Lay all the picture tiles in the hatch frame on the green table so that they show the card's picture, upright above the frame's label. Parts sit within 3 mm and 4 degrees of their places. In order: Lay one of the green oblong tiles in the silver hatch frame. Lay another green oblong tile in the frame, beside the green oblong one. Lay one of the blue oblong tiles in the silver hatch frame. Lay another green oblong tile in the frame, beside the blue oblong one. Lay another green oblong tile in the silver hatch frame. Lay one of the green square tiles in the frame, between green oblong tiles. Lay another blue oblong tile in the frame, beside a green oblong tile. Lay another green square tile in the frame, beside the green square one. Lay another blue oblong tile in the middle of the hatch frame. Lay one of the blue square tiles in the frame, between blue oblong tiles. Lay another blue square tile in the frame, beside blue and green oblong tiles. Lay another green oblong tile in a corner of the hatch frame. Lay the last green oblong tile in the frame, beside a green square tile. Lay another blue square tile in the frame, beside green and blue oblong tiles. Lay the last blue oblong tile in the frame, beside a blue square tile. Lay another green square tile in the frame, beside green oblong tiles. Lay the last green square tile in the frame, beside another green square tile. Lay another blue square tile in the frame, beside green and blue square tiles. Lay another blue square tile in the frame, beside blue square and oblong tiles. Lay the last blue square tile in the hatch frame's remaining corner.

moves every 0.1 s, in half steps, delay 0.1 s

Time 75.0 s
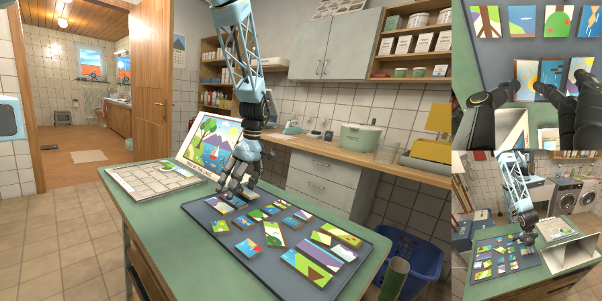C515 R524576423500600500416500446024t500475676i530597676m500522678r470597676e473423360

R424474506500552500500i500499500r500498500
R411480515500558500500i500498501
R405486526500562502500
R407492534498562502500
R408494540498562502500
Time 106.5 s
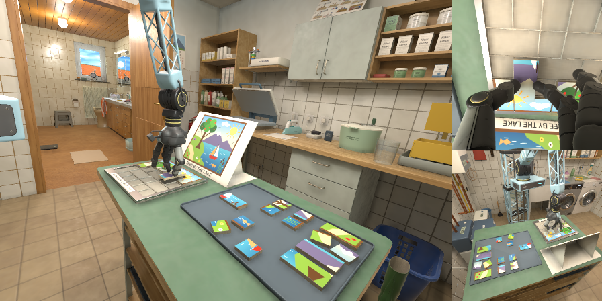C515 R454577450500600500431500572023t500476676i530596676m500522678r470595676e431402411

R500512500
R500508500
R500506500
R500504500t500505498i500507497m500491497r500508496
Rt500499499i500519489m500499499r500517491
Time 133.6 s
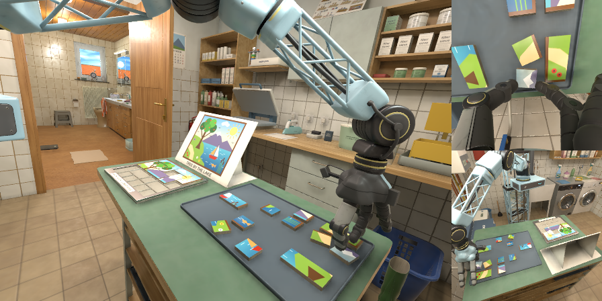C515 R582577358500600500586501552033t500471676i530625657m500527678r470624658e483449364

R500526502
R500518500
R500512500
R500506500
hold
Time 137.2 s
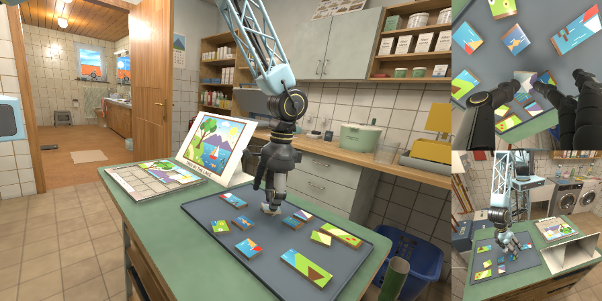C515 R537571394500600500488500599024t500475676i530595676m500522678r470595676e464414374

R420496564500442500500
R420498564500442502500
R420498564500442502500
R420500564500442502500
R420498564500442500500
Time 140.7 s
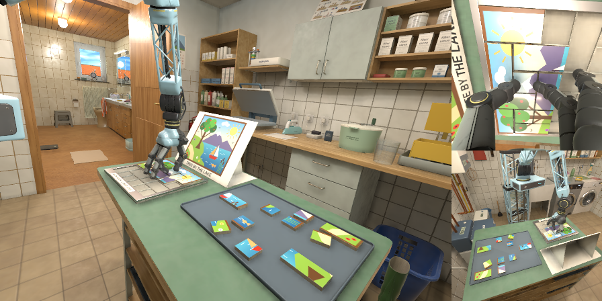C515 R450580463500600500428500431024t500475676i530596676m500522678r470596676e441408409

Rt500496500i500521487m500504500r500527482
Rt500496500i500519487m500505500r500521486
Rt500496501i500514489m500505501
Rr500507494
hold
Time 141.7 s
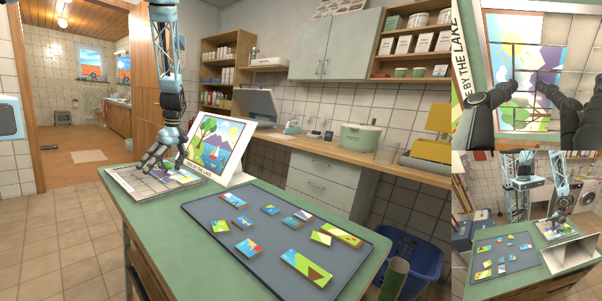C515 R451577462500600500426500433033t500471676i530624657m500527678r470625657e441406406

R581468456500532500500
R606472443500542500500
R618478438500544500500
R619484436500544500500
R617490436500546500500
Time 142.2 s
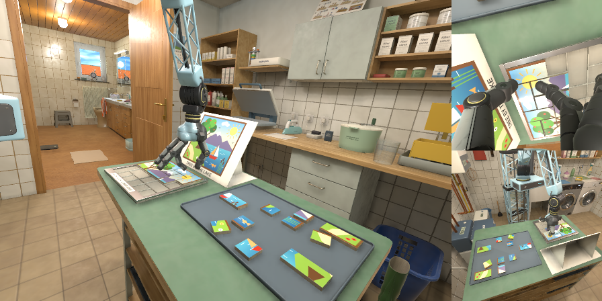C515 R479570447500600500407500464033t500471676i530625657m500527678r470625657e450404390

R619492436500546500500
R619494436500544500500e531516461
R619496436500544500500e530520467
R617500436500544498500e534526466
R619502436500546498500
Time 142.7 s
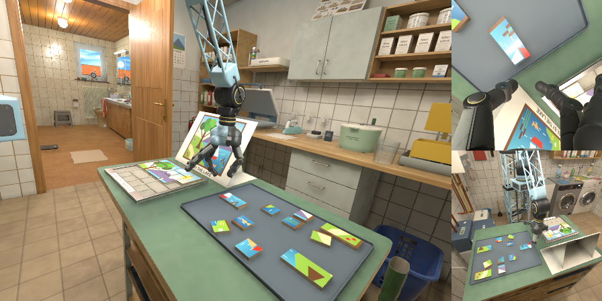C515 R511569430499600500400499506033t500471676i530625657m500527678r470625657e459409379

R621504435500546498500
R619504436500544498500
R617508436500544498500
R617510436500546498500
R617514436500546498500
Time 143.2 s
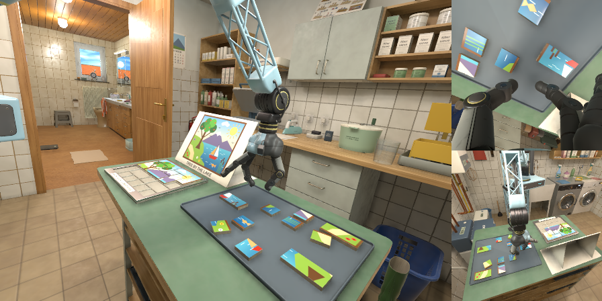C515 R543570413500600500412499547033t500471676i530625657m500527678r470625657e470422371

R617518436500544498500
R604522443500538498500
R588524453500534498500
R561520469500524498500
R537514482500514498500
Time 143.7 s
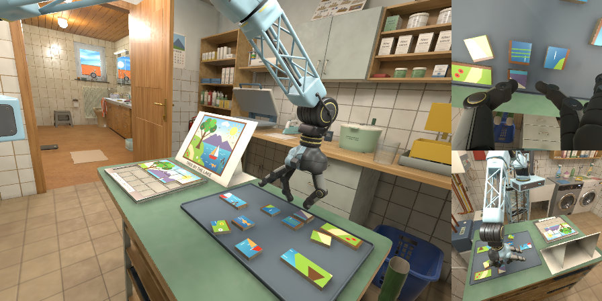C515 R569576399499600500433499574033t500471676i530625657m500527678r470625657e480440366

R517508492
R503502497500502498500
hold
R498498502
hold
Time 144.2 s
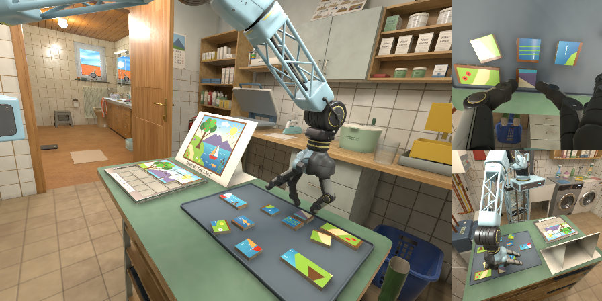C515 R571577398500600500435500576033t500471676i530625657m500527678r470625657e481442366

hold
hold
R500500502
R500500502
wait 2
R498512498
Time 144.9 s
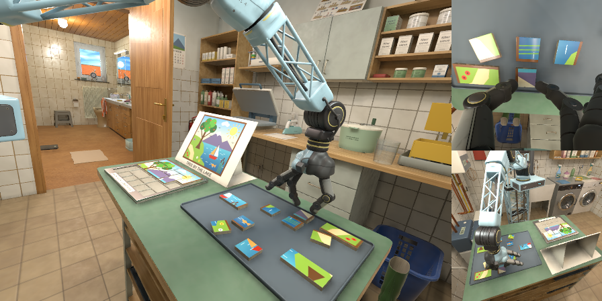C515 R571577398500600500435500576033t500471676i530625657m500527678r470625657e481442367

R498524498
R498526498
R498518500
R498512500
R500508500
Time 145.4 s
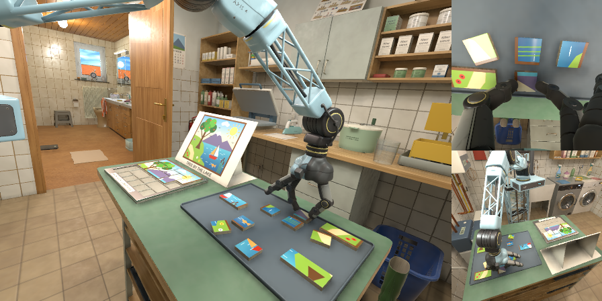C515 R571582398500600500435500576033t500471676i530625657m500527678r470625657e482445367

hold
Rt500502500m500498500
Rt500505500m500494500
Rt500509500m500491500
Rt500505500m500496500
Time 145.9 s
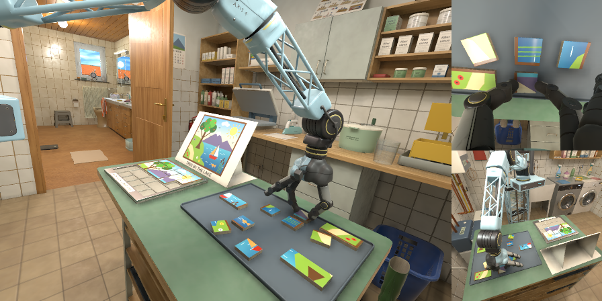C515 R571582398500600500435500576029t500473676i530625657m500525678r470625657e482446367

Rt500504499i500498502m500493498r500498502
Rt500506497i500493506m500489496r500493506
Rt500508497m500487495
Ri500492506r500493506
Ri500492506r500492506
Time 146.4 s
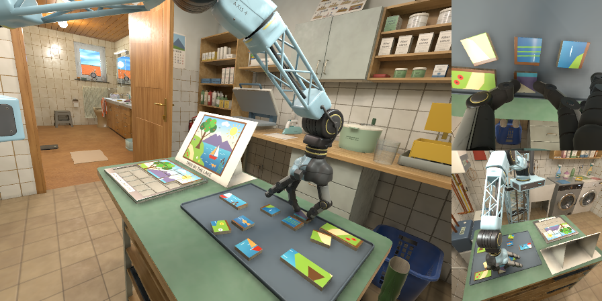C515 R571582398500600500435500576024t500475676i530618663m500522678r470619662e482445367

Ri500492506r500492506
Ri500492505r500492506
Ri500492505r500492505
R500498500i500492505r500492505
R500492500i500492505
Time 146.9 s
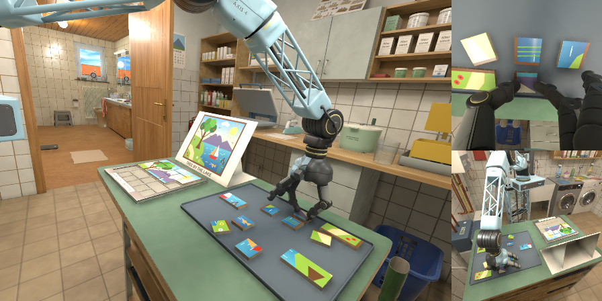C515 R571582398500600500435500576024t500475676i530606671m500522678r470606671e482445367

R500480500i500492505r500494503
R496472501
R483472506i500496502r500496502
R468474511r500495502
R443476520500498500500
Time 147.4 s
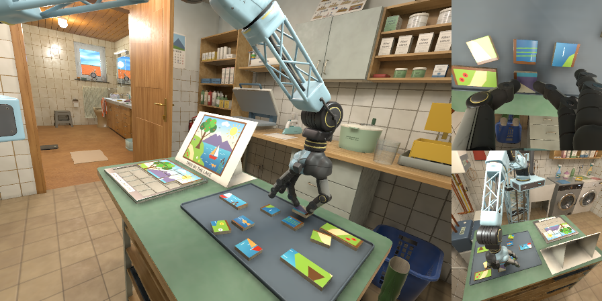C515 R567576399500600500435500576024t500475676i530597676m500522678r470600674e479438367

R424478526
R412482531i500499500r500497501e462432524
R409486532
R405490532500498502500
R406492530i500498500
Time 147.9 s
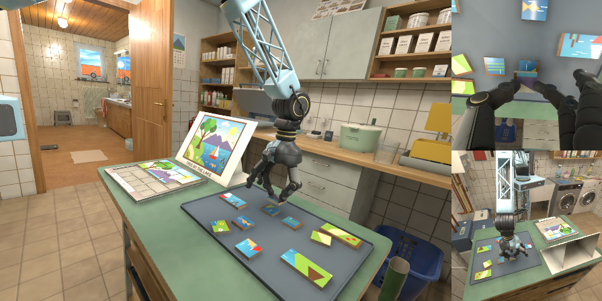C515 R544572407501600500434500575024t500475676i530596676m500522678r470595676e469421372

R407492532
R405494534
R405496534498498502500
R407498532
R407498532500498500500
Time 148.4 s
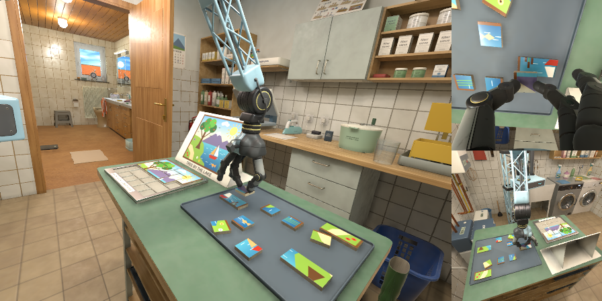C515 R519571416500600500433500574024t500475676i530594676m500522678r470594676e459409379

R405500532
R405500532500498502500
R407502532e459476537
R407502532e458476542
R405504534e459480539
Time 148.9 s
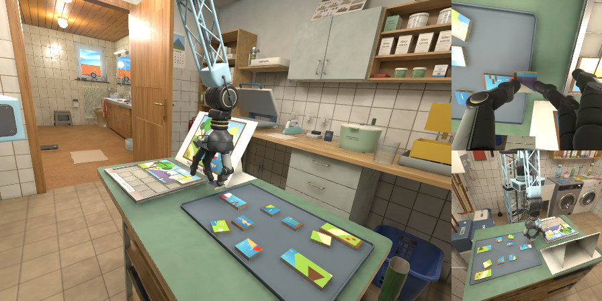C515 R493571424500600500432500574024t500475676i530594676m500522678r470594676e447401389

R407504532500498500500
R407508532
R407508532498498502500
R409510532
R424512526
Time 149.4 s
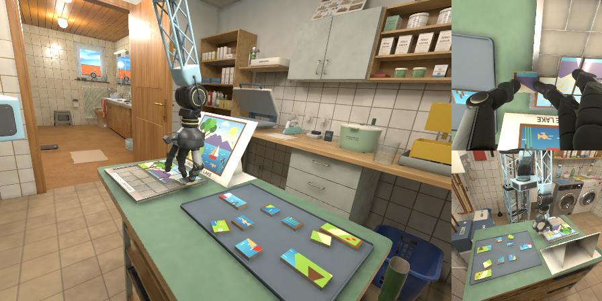C515 R468573433500600500431500573024t500475676i530594676m500522678r470594676e436398400

R441512521
R460510513
R477508507502498500500
R488504502
R496500501
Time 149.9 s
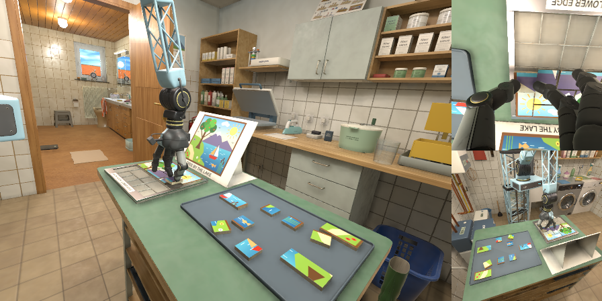C515 R458576436500600500431500572024t500475676i530594676m500522678r470594676e432398405

hold
hold
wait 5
R502506498
R501514496
R502516498500502500500
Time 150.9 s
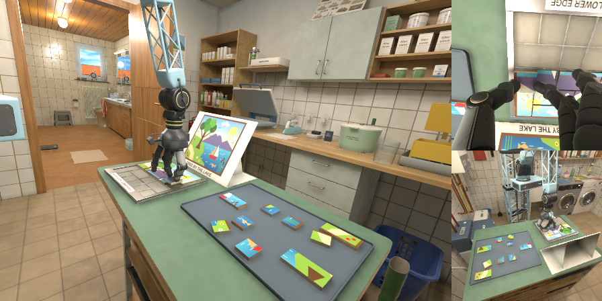C515 R458577436500600500431500572024t500475676i530594676m500522678r470594676e433399406

R500514500
R498510500
R500506500i500501500
R500504500t500505498i500508497m500491497r500508496
Rt500500499i500519490m500499499r500517491
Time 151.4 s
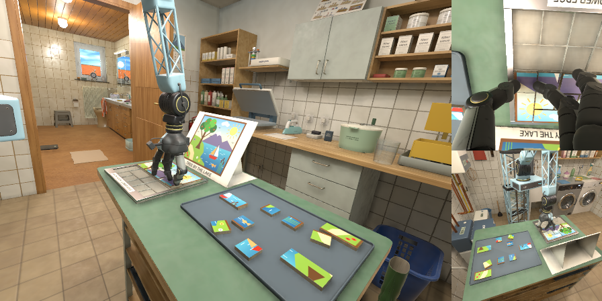C515 R458580436500600500431500573024t500475676i530595676m500522678r470595676e434401407

Rt500496500i500523486m500504500r500523486
R500498500t500495500i500520487m500505500
Ri500514489m500505500r500514490
Ri500508493r500509493
Rt500499500m500501500r500507495
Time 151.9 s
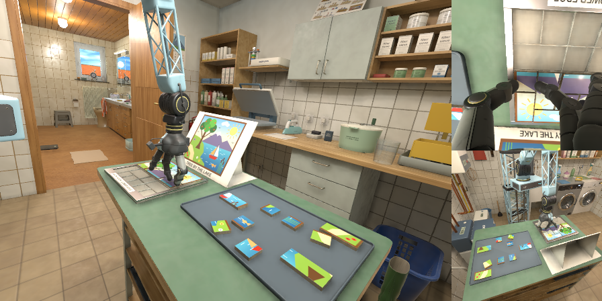C515 R458580436500600500431500573032t500471676i530622660m500527678r470620661e434401407

Ri500503497
Ri500503497
Ri500503497
Ri500503497
Ri500503497
R500498500i500506494
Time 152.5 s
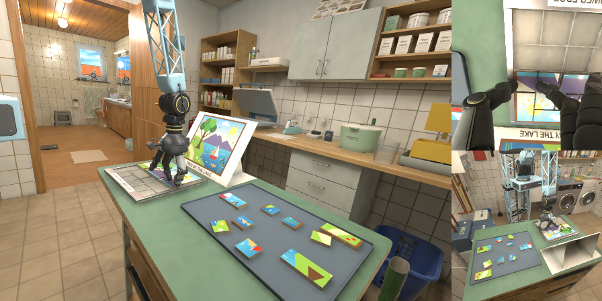C515 R458580436500600500431500573033t500471676i530618663m500527678r470623658e434401407

R500492500r500502498
R503482497
R522474489500502500500
R546470478500504500500
R580470463500508500500
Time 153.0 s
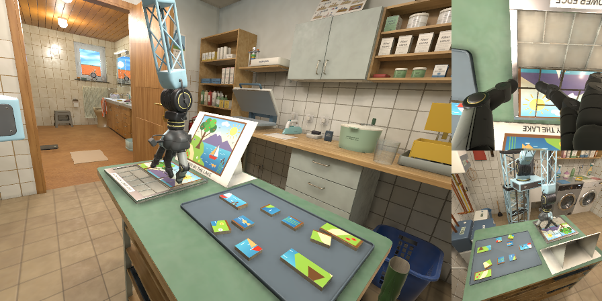C515 R463575434500600500432500574033t500471676i530619662m500527678r470623659e434397402

R604474451500514500500
R615480447500518500500e544506448
R617486446500520500500
R615488447500524500500
R617492446500528500500
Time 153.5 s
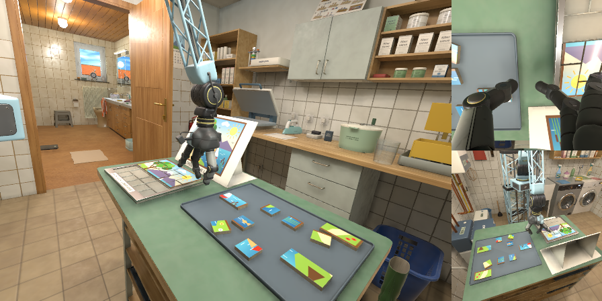C515 R493569420500600500446500584033t500471676i530619662m500527678r470623659e446399388

R617494446500530500500
R615496447500532498500
R615498447500536498500
R615500447500540498500
R617502445500544498500e540546487
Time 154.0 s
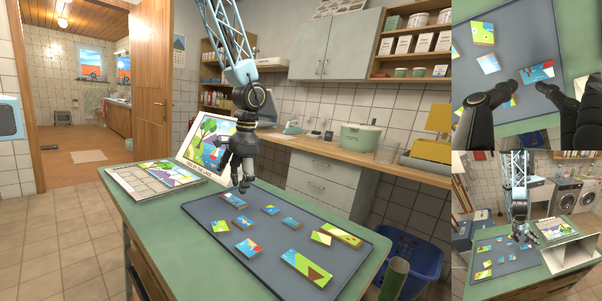C515 R525568406500600500476500597033t500471676i530619662m500527678r470623659e458408379

R617502446500546500500e541552491
R617504446500548500500
R617506446500550498500
R615510445500554498500
R615512447500558498500
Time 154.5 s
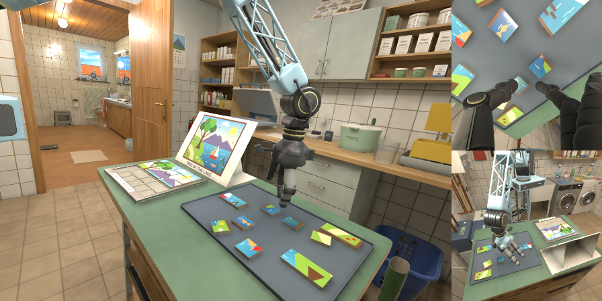C515 R556570391499600500522500597033t500471676i530619662m500527678r470623659e471425376

R615516445500562498500
R613518445500564498500
R602520452499560496500
R588522461499552496500
R562520473500538498500
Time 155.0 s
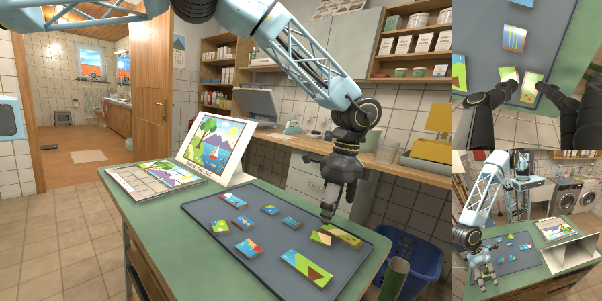C515 R585574378499600500571501571033t500471676i530619662m500527678r470623659e483452371

R537516484500524498500
R515508493
R503502497500502498500
hold
R500500500
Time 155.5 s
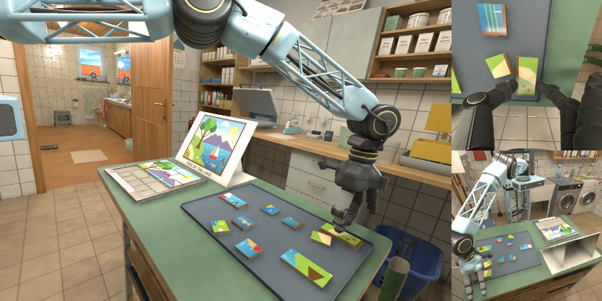C515 R590577376500600500578501563033t500471676i530619662m500527678r470623659e485460369

R498500502
R498510502
R499522504
R498526502
R500520502
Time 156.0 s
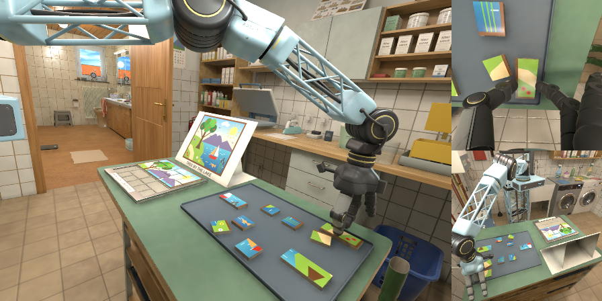C515 R590581376499600500578501563033t500471676i530619662m500527678r470623659e485462369

R500510500
R500506500
R500504500
Rt500501500m500499500r500502498
Rt500505500m500495500
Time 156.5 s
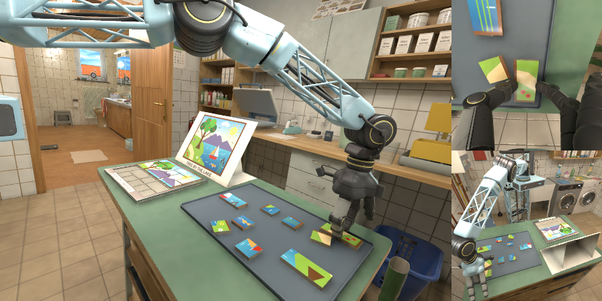C515 R590582376500600500578500563033t500471676i530619662m500527678r470623659e485464369

Rt500508500m500492500
Rt500511500m500489500
Rt500503500i500505495m500496499r500502498
Rt500505498i500503498m500491497r500499500
Rt500507496i500498502m500488495r500495504
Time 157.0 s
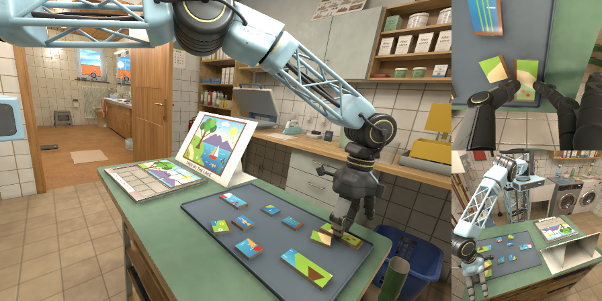C515 R590582376500600500578500563024t500475676i530619662m500522678r470621661e485463369

Ri500494504r500492506
Rt500508497i500491507r500494505
Ri500492506r500496503
Ri500492505r500498501
R498502498i500496503
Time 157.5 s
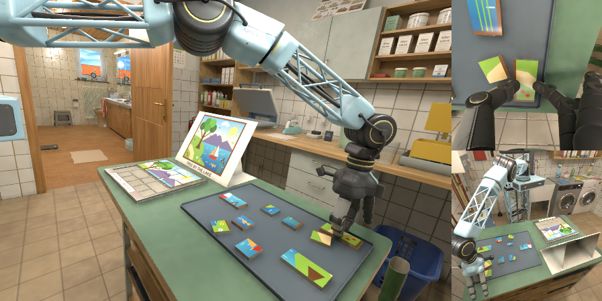C515 R590582376500600500578500563024t500475676i530610669m500522678r470610669e485463369

R498498498i500497502r500498501
R498490500i500496502r500496503
R500480500i500499501r500494503
R498470502i500499501r500496502
R483472508500504500500i500497501r500500499
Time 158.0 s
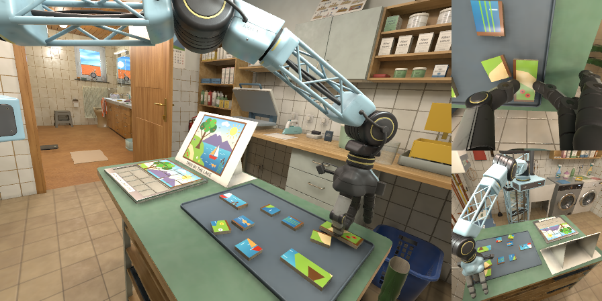C515 R590579376500600500578500563024t500475676i530607671m500522678r470603673e485460370

R465478518500508500500i500499500r500497501
R443484529500512500500i500502499r500495503
R426484538500516500500r500493503
R413484543500520500500e458418554
R409486544498520500500e454424555
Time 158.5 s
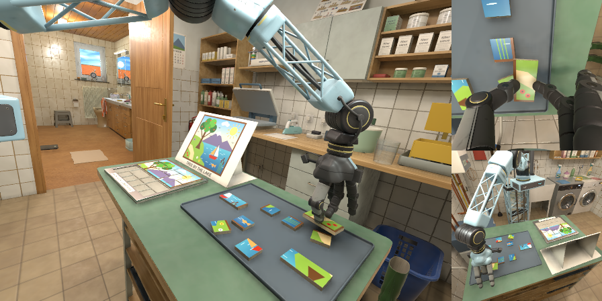C515 R576575383500600500584499554024t500475676i530605673m500522678r470598675e479445376

R408490546498520502500r500497501e455434548
R410490546500520502500e454440544
R410492546500520502500
R408492546498520502500
R410494546498520502500
